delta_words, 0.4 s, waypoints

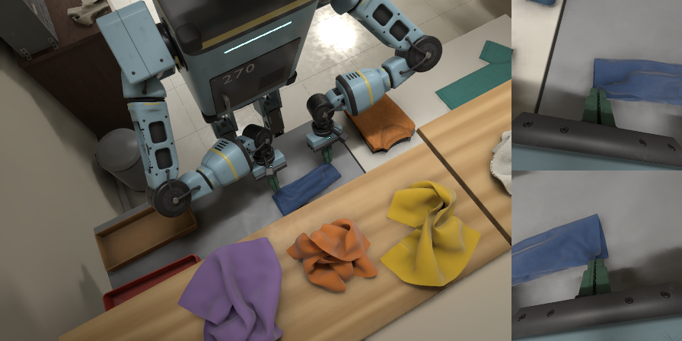R 8 1010 345, 25 85 -47, -88 0 -47, 2. L 192 1010 444, 21 88 -42, -89 -1 -46, 2. Base. Camera 1045, -5 93 37, 100 6 0

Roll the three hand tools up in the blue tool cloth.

R left 3 down 2 away 4 tipnear 1 open 2 L left 2 down 2 away 3 tipaway 0 open 1 B500500500
